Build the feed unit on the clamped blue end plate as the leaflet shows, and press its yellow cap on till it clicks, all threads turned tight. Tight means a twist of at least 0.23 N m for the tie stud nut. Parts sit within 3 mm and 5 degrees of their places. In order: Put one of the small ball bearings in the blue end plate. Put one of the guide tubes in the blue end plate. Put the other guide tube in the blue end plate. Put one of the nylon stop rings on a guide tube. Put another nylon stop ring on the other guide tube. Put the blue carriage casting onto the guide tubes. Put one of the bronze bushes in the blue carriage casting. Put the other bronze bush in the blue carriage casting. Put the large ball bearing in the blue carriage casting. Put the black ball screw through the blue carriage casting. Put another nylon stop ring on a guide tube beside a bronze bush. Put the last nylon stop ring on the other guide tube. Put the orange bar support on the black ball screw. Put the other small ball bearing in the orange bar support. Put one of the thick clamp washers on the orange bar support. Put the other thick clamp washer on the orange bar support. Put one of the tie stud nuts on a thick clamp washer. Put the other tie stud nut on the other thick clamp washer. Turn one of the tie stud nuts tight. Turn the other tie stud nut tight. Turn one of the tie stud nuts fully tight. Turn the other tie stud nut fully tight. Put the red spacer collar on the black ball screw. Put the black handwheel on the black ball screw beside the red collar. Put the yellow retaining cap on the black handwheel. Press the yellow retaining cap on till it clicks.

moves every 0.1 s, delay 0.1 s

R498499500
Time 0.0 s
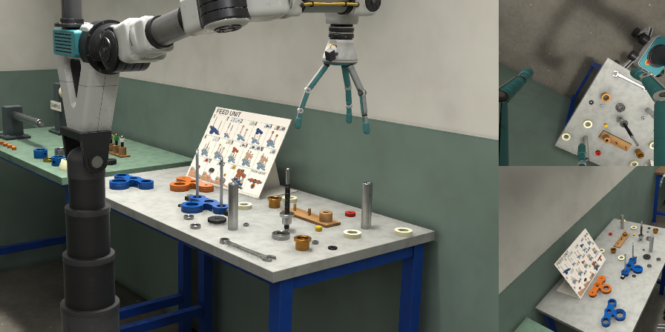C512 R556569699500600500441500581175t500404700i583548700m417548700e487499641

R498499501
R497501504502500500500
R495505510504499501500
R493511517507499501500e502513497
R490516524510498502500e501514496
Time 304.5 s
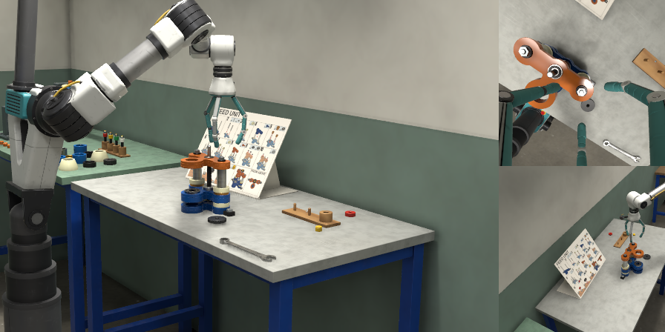C512 R481605834500600500571500430081t500454699i541523699m459524699e460511746

R498508500500476500500t500512472i490494475m510494478e508510499
R498509500500477500500t500511477i491495474m510494473
R498509501500477499500t500511487i492495483m509495481
R498510501500477499500t500510496i491495493m508495491
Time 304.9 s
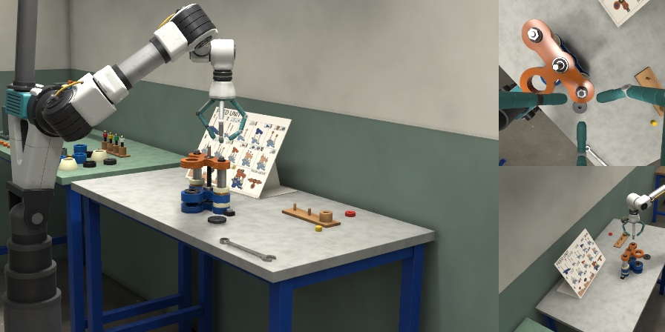C512 R481608834499600500588500452046t500471669i525515671m474514672e463514746

R499511500500476500500t500506499i492495498m507496498
R499511500500476500500t500505500i495498500
R499510500500476500500t500505500i496498500m504498500
R498510500500476500500t500501500i499500500m501500500e507511499
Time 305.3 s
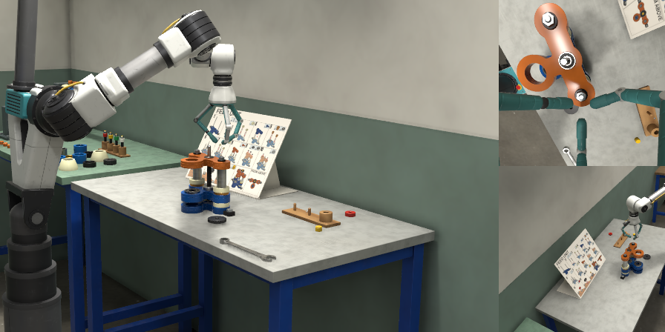C512 R481611834500600500598500478027t500481668i517510667m482510667e466518745

R498510500500477500500t500502498i496497498m504498498
R498510500501478500500t500502500i498499500m502499500
R498509500501480500500t500502499i498499499m502499499
R499507500500484500500t500505498i496497498m504497498
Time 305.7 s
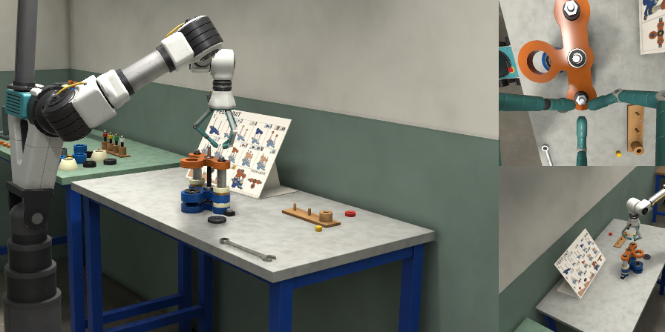C512 R481615834500600500600500505020t500484667i514508667m486508667e468521745

R499504500500489500500t500501500i499499500m501500500
R498502501500494500500t500502499i497498499m503498499
Rt500497502i502502502m498501502
R498499500
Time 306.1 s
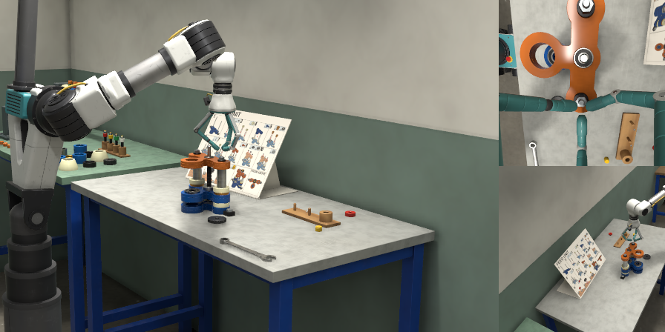C512 R481617834499600501598500517014t500486666i511506666m488507666e469523744

Rt500498502
hold
Ri501500500
R499501500
R499506499
R498511499
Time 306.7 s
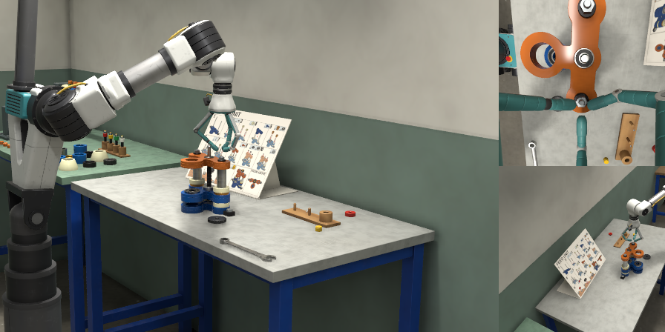C512 R481617834499600501598500518019t500484668i514508667m486508667e469523744

R498514499
R499514500e502505503
R499513500
R498510500
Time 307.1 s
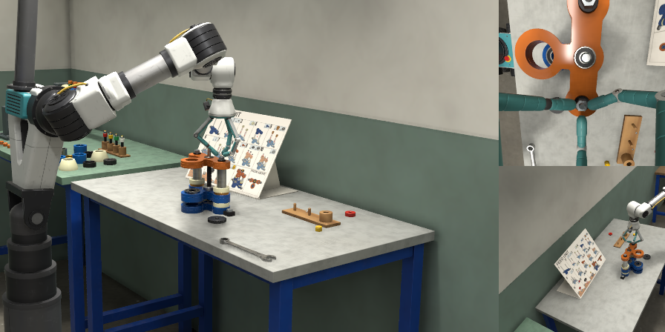C512 R481622833500600501598500518019t500484668i514508667m486508667e470525744

hold
R498502500
hold
hold
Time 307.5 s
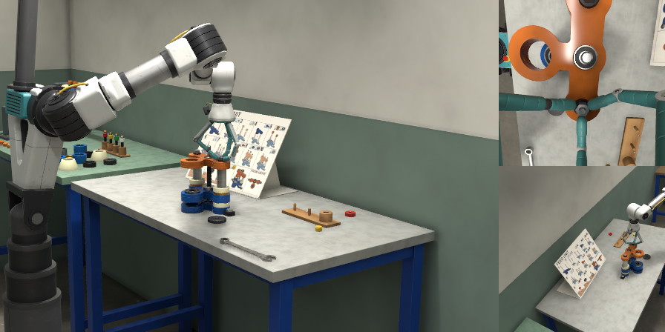C512 R481624833499600501598500518019t500484668i514508667m486508667e470526745

R499500500
R499501500
Ri500500501
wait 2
Rt500505499i496498501m504498500
R498500500500502500500t500505500
R498500500500503500500t500501500i500500501m501500500
R499501500499504500500t500508494i491495494m510494493
R499501500499506500500t500516488i481489487m520488485
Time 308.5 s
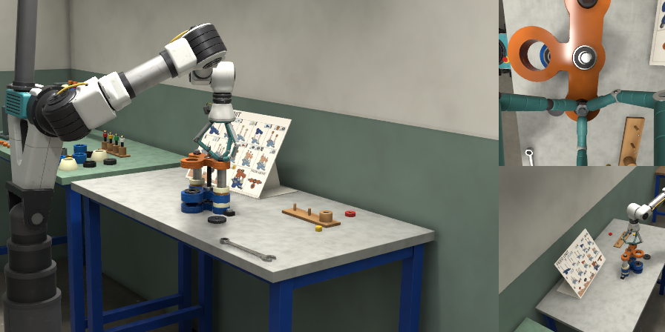C512 R481624833500600501599500516016t500486668i512507667m487508668e470526745

R499500500500509499500t500523483i474485481m527484479
R498500500500512499500t500522484i475486482
R498499500500513500500t500522485i475487483m526482481
R498499500500513500500m525482481
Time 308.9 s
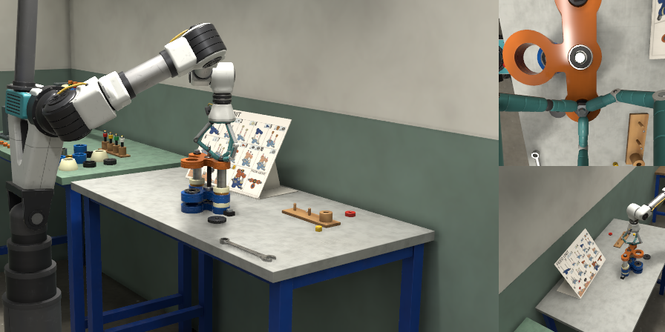C512 R481625833500600500600500507015t500487666i512506665m488510667e470525745

R498499500500513500500m524481481
R498499500500513500500
R499499500500513500500
R499499500500511500500i474488483m523479481e498497502
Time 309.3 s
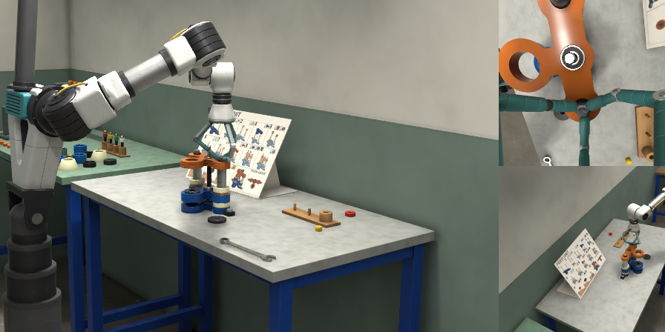C512 R481625833500600500600500494015t500487666i513506666m489511667e469524746

R499499501500508500500
R498499500500499500500
Ri472489483m521477481
hold
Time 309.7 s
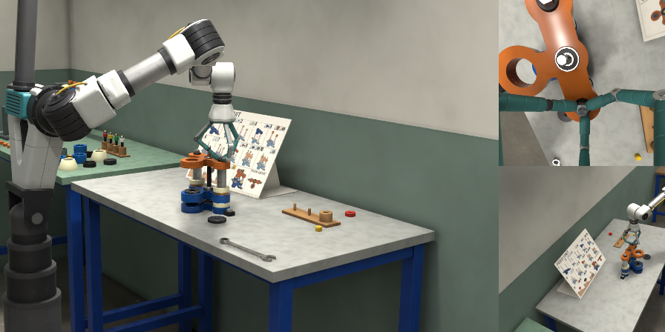C512 R481625833500600500599500485015t500487666i512506666m489510667e469523746

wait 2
R498498499t500516490i480491488m519485486
Rt500506497i492496497m507494496
R498497499t500499500i500500501m500500501
R498495499t500498500i501501500m499500500
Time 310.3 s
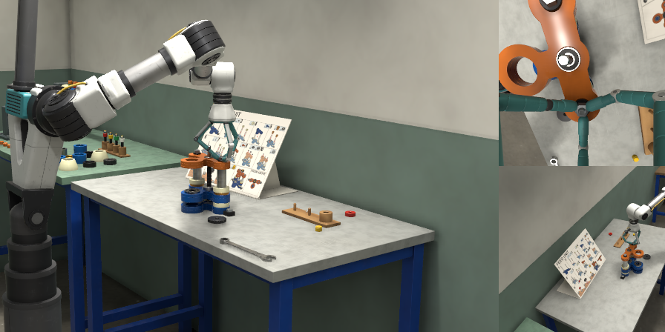C512 R481625833500600500599501487015t500486666i512506666m488509667e469523746

R498490499t500497500i502501500m498501500
R499484499t500497500i501501499m497502500
R499485500i502501499
Ri503502500m497501500
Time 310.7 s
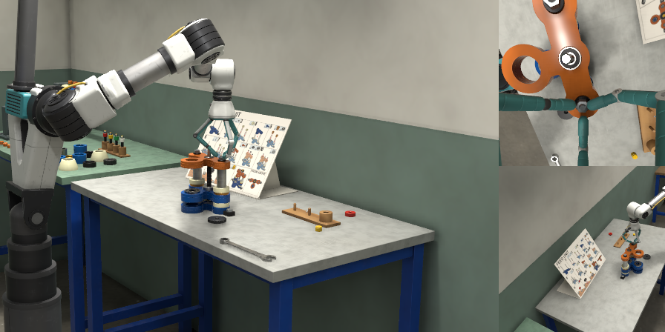C512 R481621833500600500599500487021t500483666i514508666m486511668e469523745

Rt500499501i502501501m498499500
Rt500499501i501501501
Rt500499501
hold
R499499500500499500500t500501500m501499499
R499499500500498500500t500506497i494496497m507495496
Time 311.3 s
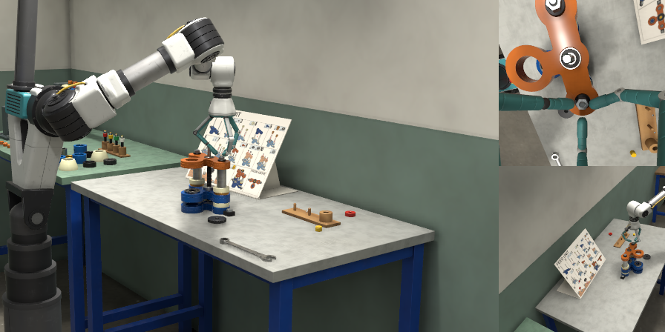C512 R481620833500600500599501487025t500481667i516509667m484510668e468522745

R499499500500497500500t500502500i499499501m502498500
R498499500500496500500t500504498i495497498m505497498
R498499500500486499500t500499502i501501502m498501502
R498499500500469499500
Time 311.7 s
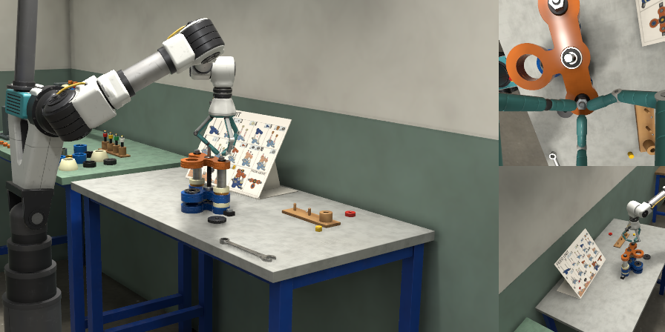C512 R481620833499600500600501491015t500486666i512507666m488507666e469522745

R499499500500454500500
R499499501500446500500e509516496
R499499500500443500500
R499498501500442500500
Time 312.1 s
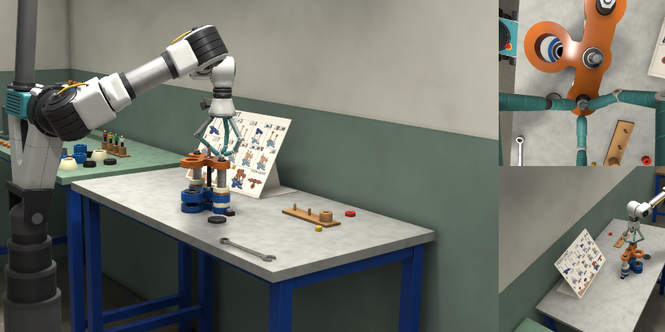C512 R481620833499600500592500540019t500484668i514508668m486508667e471527744

R498499500500452500500e506512499
R499499501500470500500
hold
hold
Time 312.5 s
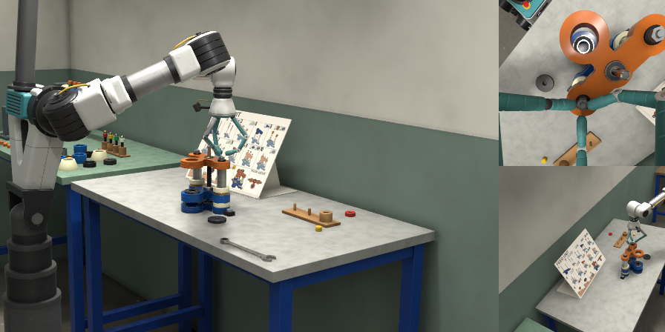C512 R481620833499600500562500578019t500484668i514508668m486508667e473530743

hold
hold
R499504500
R499509500
R499513500
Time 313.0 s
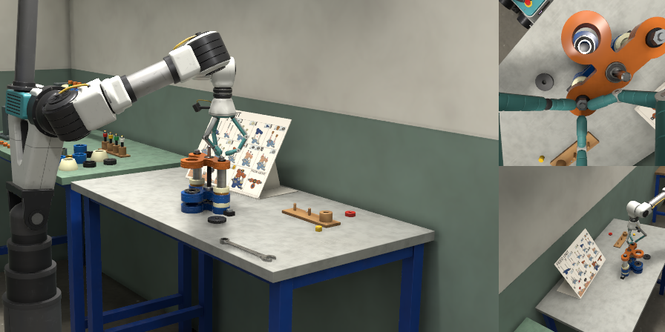C512 R481621833499600500560500580019t500484668i514508668m486508667e473530743

R499512500
R498507500
R498503500
hold
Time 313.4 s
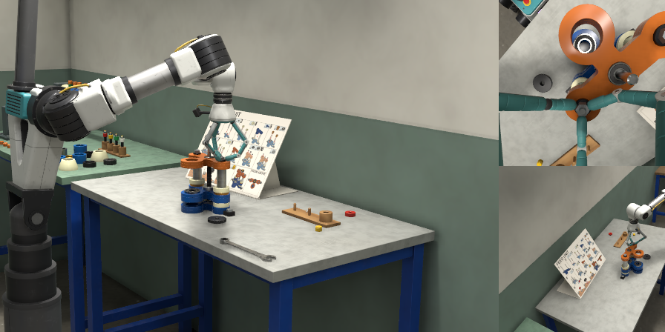C512 R481624833499600500560500580019t500484668i514508667m486508667e474532743

hold
Rt500505500i497497501m504498500
R499501499499501500500
R499501499499502500500t500500499i501500501m501500500
R499502500500504500500t500508494i491495494m510494493
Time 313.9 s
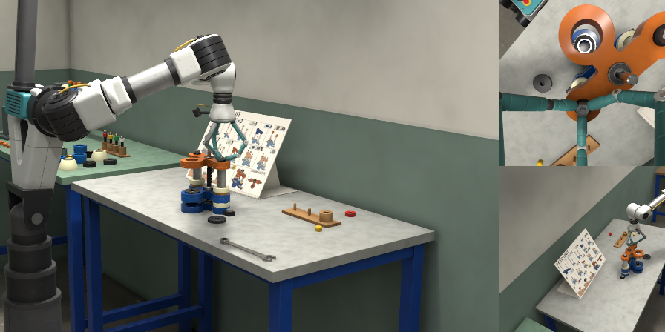C512 R481624833499600500560500580016t500487668i513508667m487508668e474532743

R499502500500507500500t500516489i481489488m519488486
R498501500500510500500t500522484i474486482m526484480
R498500500500512500500t500522485
R498500500500513500500
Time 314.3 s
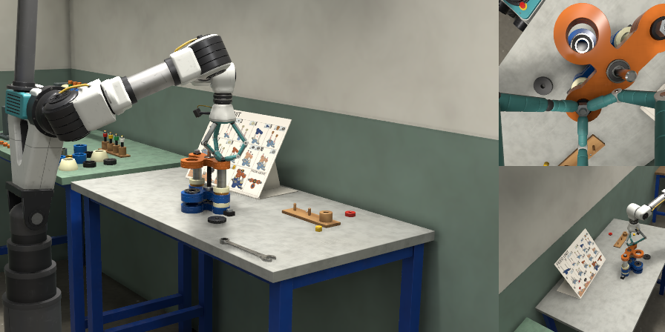C512 R481625833499600500566500575015t500487666i513507665m488509667e474532744

R498500500500513500500
R498500501500513499500m524482481
R498500501500511499500
R498500501500509500500
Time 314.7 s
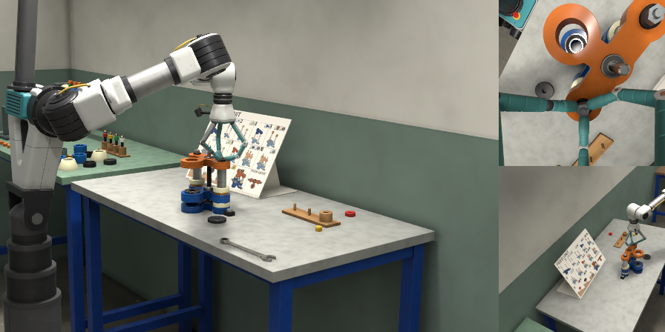C512 R481625833500600500576500565016t500487666i514506665m489510667e473531743

R498500500500507500500
R498500501500506500500i472489483m523480481
R498500501499505500500
R498500501499506500500
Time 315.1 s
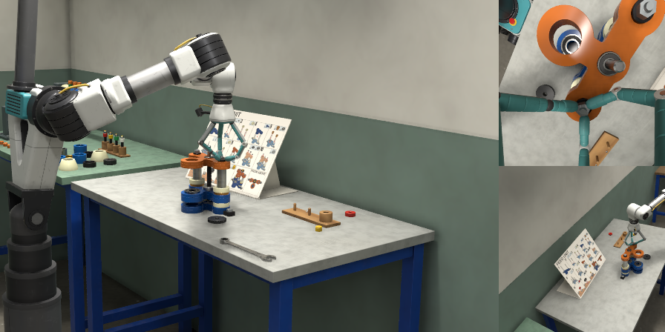C512 R481625833500600501580500559016t500487666i515505666m489510667e473531743

R498500501500508500500t500521486i471490482m523478480
R498500500500510500500e498496502
R498500500500510500500
R499499500500499500500
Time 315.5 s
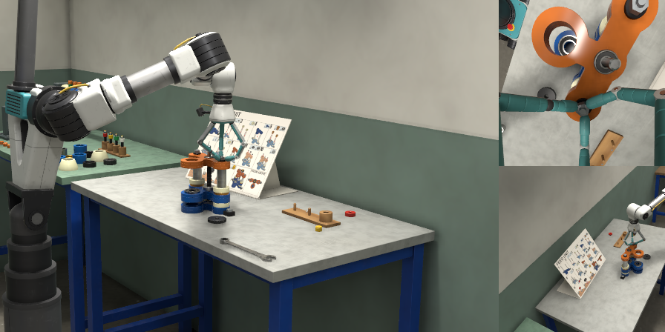C512 R481625833499600500585500553016t500487666i515505666m490511667e473531744

Ri469492482m521476480
hold
R499499500
hold
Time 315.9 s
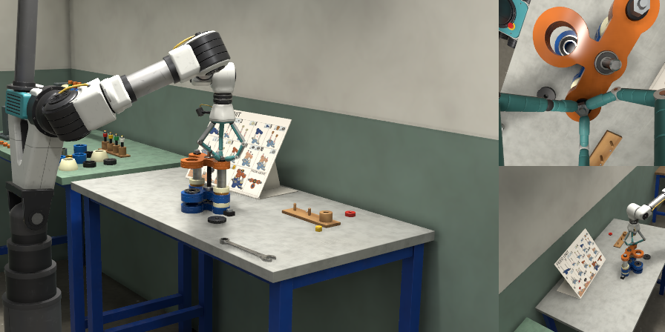C512 R481625833499600501583500556016t500487666i514505666m489511667e473530744

Rt500517489i476491486m520483484
R499500500t500507496i489497496m508492495
Rt500499500i500500501m500500501
hold
R498498500i500501500
R495490504500498500500m499500500
R491479510500493499500
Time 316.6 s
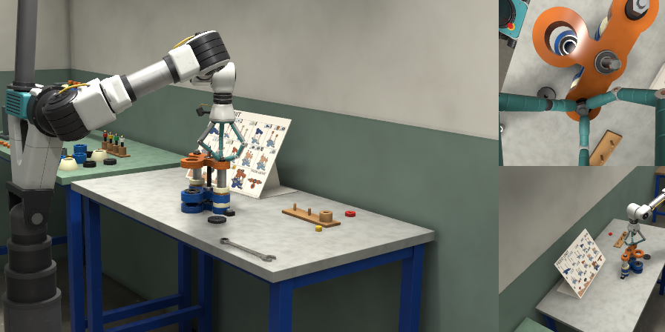C512 R481625833499600500583500555018t500486666i515505666m489511668e473530744

R483467522500485499500
R474461534500476499500i499500500m499500499
R466470545499469500500t500499501i499501501m498499500
R460486551499464500500i499502501m498498500e487506548
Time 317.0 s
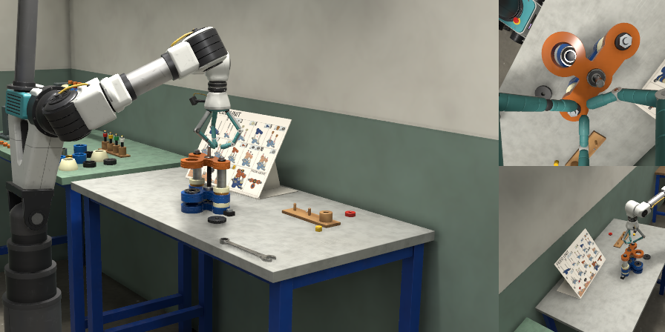C512 R476615841500600501572499570017t500486666i514506666m488510667e471528748

R461506550499464500500t500498501e488513549
R464519546500467500500e490519545
R473522534501475500500e494519533
R481520523501483500500
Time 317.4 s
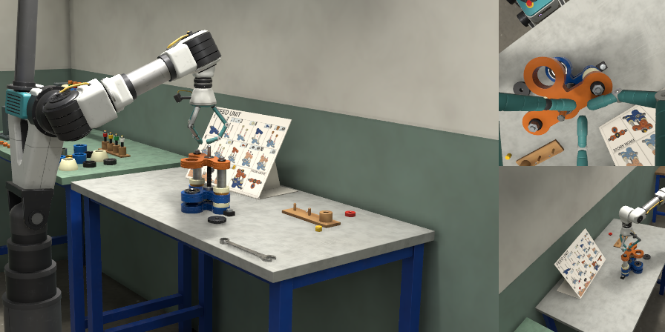C512 R464616857500600499539501592019t500484667i514508667m486509668e466530764

R490512512501490500500
hold
hold
hold
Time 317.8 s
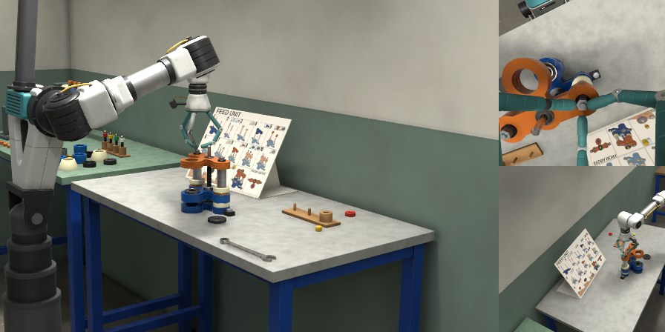C512 R460621861500600500527500596019t500484667i514508667m486509668e465534770

hold
R498504500500499499500
R498508500500497499500
R498512500
R499511500500498500500
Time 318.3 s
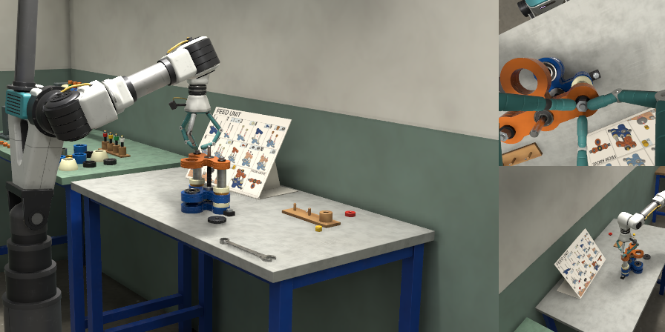C512 R460622861500600500526500597019t500484667i514508667m486508668e465535770

R499507500
hold
hold
Rt500502500i499499501m502498500
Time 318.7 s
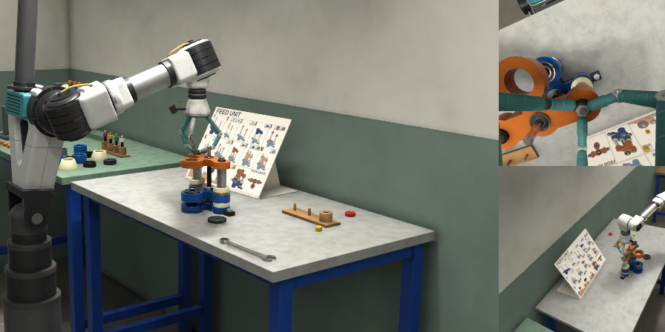C512 R460625861500600500524500597019t500484667i514508666m486508668e466536770

R499501500500502500500t500505500i497498501m504497500
R499501499500503500500m504497500
R499501499500504500500t500503498i496498499m505497497
R499501500500507500500t500511492i486492491m515491489
R499501500499510500500t500519486i477487484m524485481
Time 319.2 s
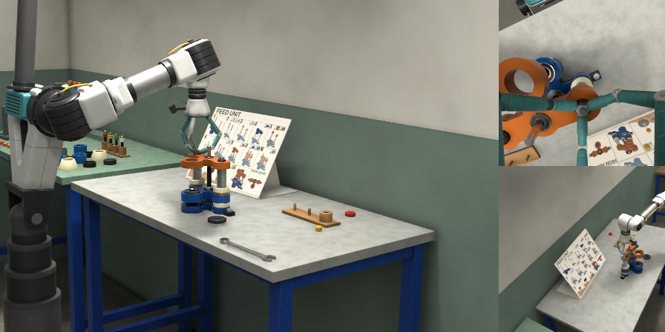C512 R460624861500600501526499597016t500487668i513507667m488508669e466536770

R499501500500512500500t500521484i475486482m526483479
R498500500500513500500t500521485e498497501
R498500500500514500500i474487483m525482480
R498500500500514500500
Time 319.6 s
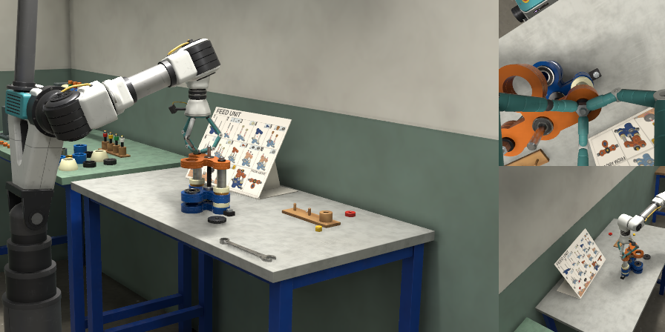C512 R460625861500600500538500593015t500487666i514506665m489509667e466536770

R498500500500511500500
R498500500500508500500
R498500500500506500500
R498500500500506500500
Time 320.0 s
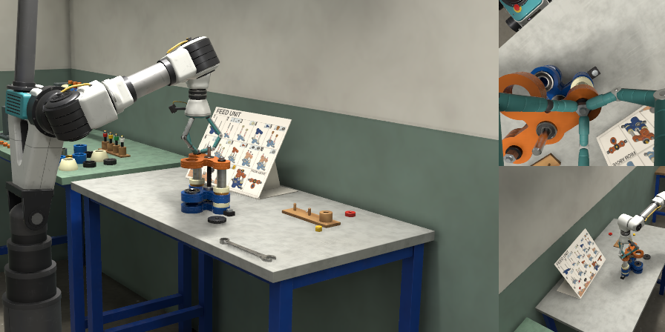C512 R460625861500600501549500587016t500487666i514505665m490510667e465535770

R498500500500505500500i472489483m523480480
R498500500500505500500
R498500500499505500500
R498500500499505500500
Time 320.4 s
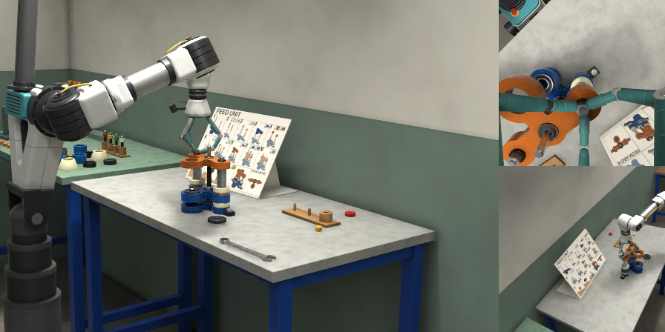C512 R460625861500600501554500584016t500487666i514505665m490510667e465534770

R498500500500505500500t500520486i472490483m523478480
R498500500500505499500
R498500500500506499500
R498500500500506500500i471491483m522478480
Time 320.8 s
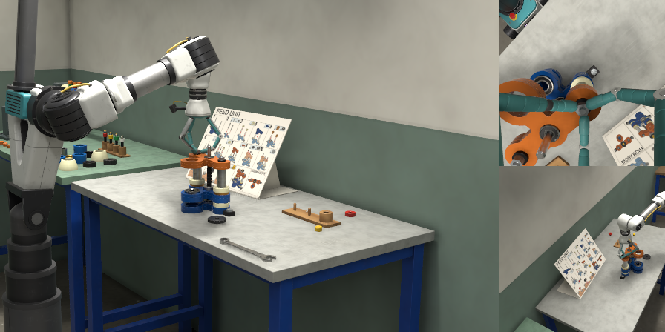C512 R460625861500600500558500582016t500487666i514505665m490510667e465534770

R498500500500506500500
R498500500500505500500
R498500500500505500500
R498500500500505500500i471492483m522477480
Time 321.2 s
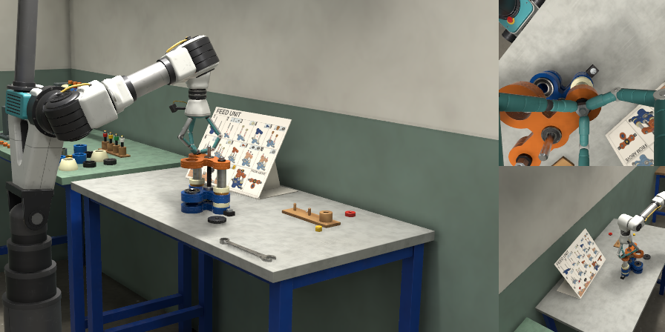C512 R460625861500600500562500578016t500487666i514505665m490510667e465534771

R498500500500506500500e498498503
R498500500500506500500
R498499500500500500500t500520487m521476480
hold
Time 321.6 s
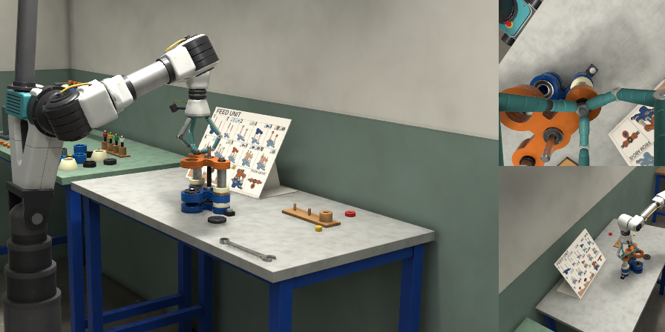C512 R460625861500600500565500576016t500487666i514505665m489510667e464533771

Ri471493482m521475479
R499499500
hold
Rt500518488i475490484m523480481
Rt500509495i487497494m510490493
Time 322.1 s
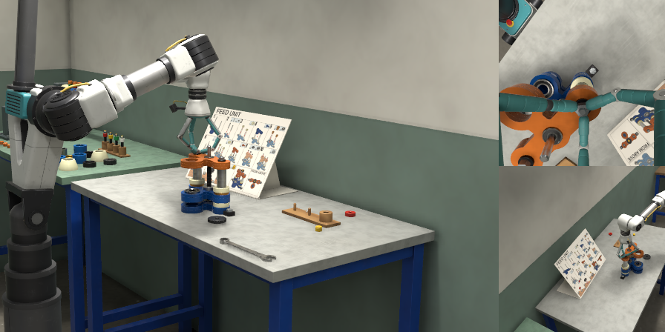C512 R460625861500600500564500577016t500487666i513505665m489510667e464533771

R499498500t500499500i499500500m500500501
R499497500i500501500m499500500
R499497500t500498500i501501500m498501500
R499492500t500498500i502501500
R499485500t500497500i502501500m498502500
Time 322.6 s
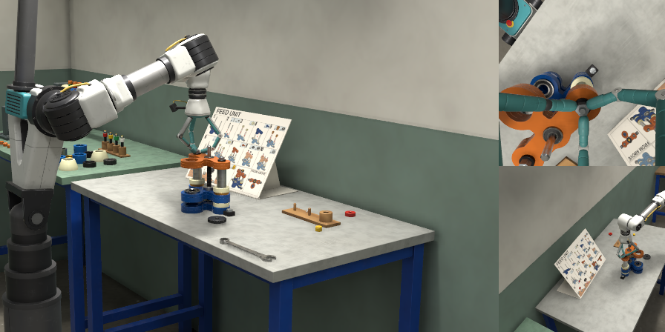C512 R460624861500600500565500576019t500485666i515506666m488510668e464533771

R498484500t500498500
R498488500i501502500m497500500
Rt500499501i500502501
Rt500498501i500502501m498499500
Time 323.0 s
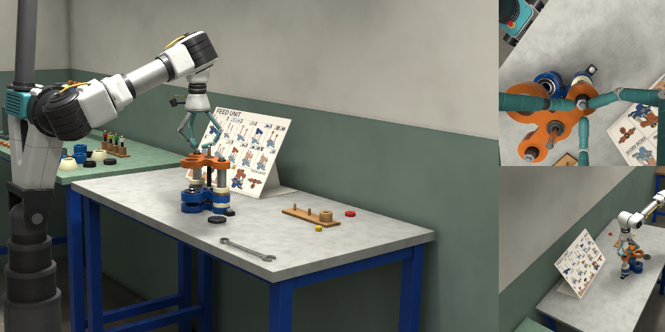C512 R460620861500600501565499576023t500483666i516507666m486512668e464531770

Rm499499500
Rt500499501
Rt500503501i497499501m502497500
R498500500500499500500t500504498i495498498m505497497
R498500500500497500500t500501500i499500500m501499500
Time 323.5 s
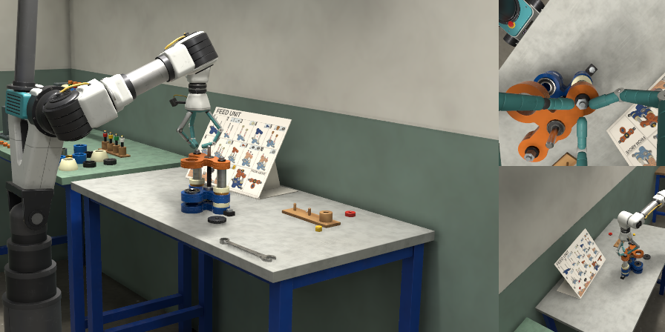C512 R460620861500600501565500576022t500483668i515509668m485509668e464531770

R498499500500496500500t500500501i501500500m500500501
R499499500500490500500i501500501
R499499500500473500500t500501500
R499499500500456499500
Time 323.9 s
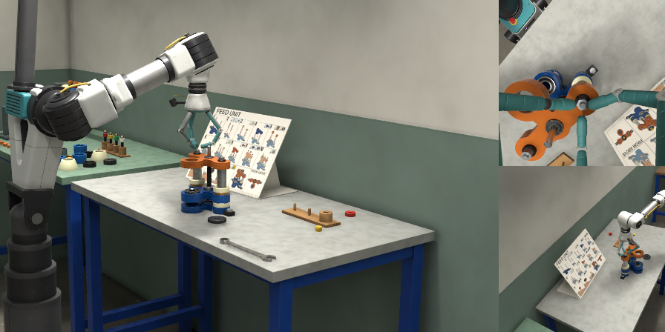C512 R460620861500600501561500579020t500483668i514508667m486508668e464532770

R499499501500445499500e507516501
R498499500500441500500
R498499501500440500500e505512499
R499499500500445500500
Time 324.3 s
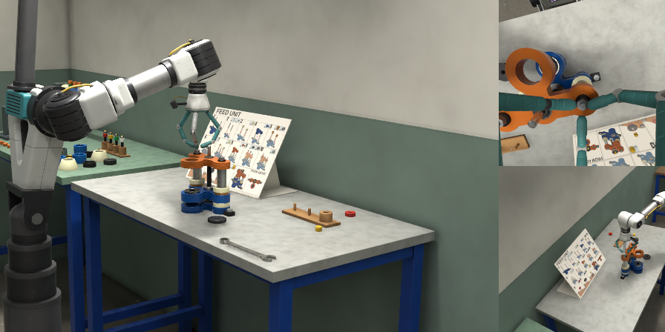C512 R460620861500600501501499600020t500484667i514508667m486508668e466536769

R499499500500463500500
R498499500500481500500
hold
hold
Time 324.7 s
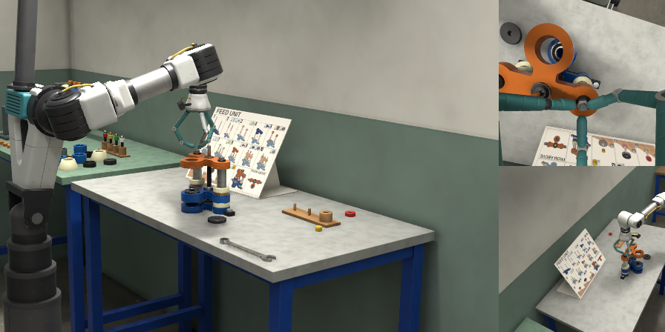C512 R460620861499600501461499592020t500484667i514508667m486508668e468539769

hold
R499504500
R499509500
R499513500
R498512500
